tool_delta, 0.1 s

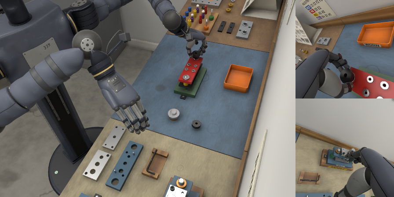R -107 602 487, 0 100 0, 68 0 -73, 96, tips 15 -12 123, 21 106 124, 4 106 125, -13 107 122, -28 104 102. L 132 800 961, 0 100 -1, -91 -1 -42, 30, tips 15 -25 124, 24 -70 125, 6 -69 125, -10 -42 56, -22 -42 51. Camera 915, -7 74 66, 100 10 0

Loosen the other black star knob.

R500500500 L500499500501500445485t503481495i498510497m500508498r500500500l500500500
